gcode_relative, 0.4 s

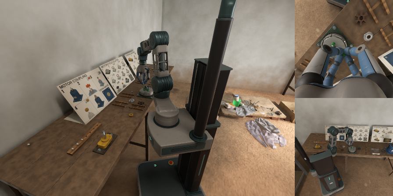R 126 -482 144, 0 0 -100, 89 -45 0, 10, tips 0 -14 157, 14 0 157, 0 15 157, -15 0 157. Base. Camera 288 644 617, -15 -86 -49, -98 18 -1

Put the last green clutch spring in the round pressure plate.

G91 G1 X-49.2 Y-38.9 Z-7.3 A0.1 B0.0 C-1.6 S0.0
